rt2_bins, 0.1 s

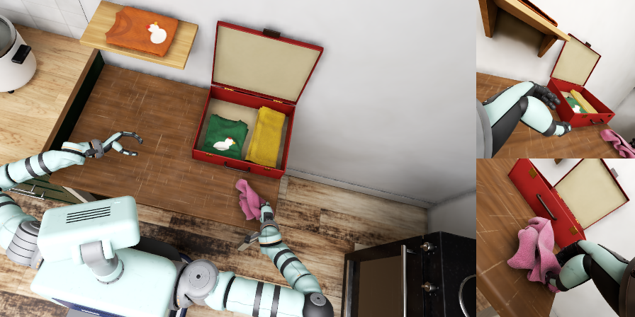R 399 -400 835, 23 -4 -97, 96 17 22, 12, tips 14 31 101, 18 56 104, 3 57 104. L 471 113 990, 0 -95 -32, -100 0 0, 37, tips 12 -14 105, 18 -64 105, 3 -63 105. Base. Camera 75 -221 2036, 40 -2 -92, 23 -96 12

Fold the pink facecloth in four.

0 128 128 128 128 128 128 255 128 128 128 128 128 128 128 128 128 128 128 128 128 128 128 139 128 128 128 128 128 128 128 128 128 128 128 128
